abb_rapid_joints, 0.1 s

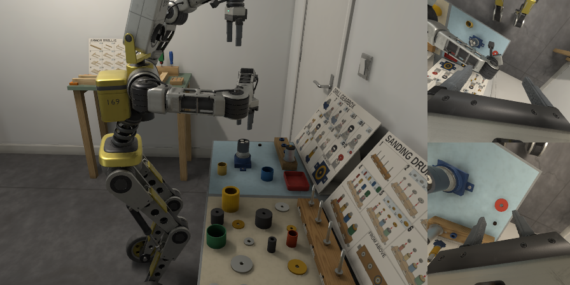R joints 87 25 -84 94 88 -95 45, 452 -73 111, -1 0 -100, -40 92 0, 58. L joints 151 -17 -138 37 -9 110 -139, 401 -47 452, 0 0 -100, 0 100 0, 110. Torso joints 371. Base. Camera 38 -1248 613, 21 88 -43, 97 -23 0
T_ROB_R: MoveAbsJ [87.4,25.4,-83.9,93.7,88.3,-95.3,44.7], vmax, fine, tool0;
T_ROB_R: g_MoveTo 57.9;
T_ROB_L: MoveAbsJ [150.8,-16.7,-138.0,37.3,-8.6,110.0,-138.9], vmax, fine, tool0;
T_ROB_L: g_MoveTo 110.0;
Set_torso [371.2];
Set_base [0.0,0.0,0.0];

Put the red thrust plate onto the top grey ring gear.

T_ROB_R: MoveAbsJ [84.6,23.7,-86.2,92.0,85.2,-91.6,43.9], vmax, fine, tool0;
T_ROB_L: MoveAbsJ [150.7,-16.8,-138.0,36.8,-8.6,110.3,-138.9], vmax, fine, tool0;
Set_base [0.1,-0.1,0.0];
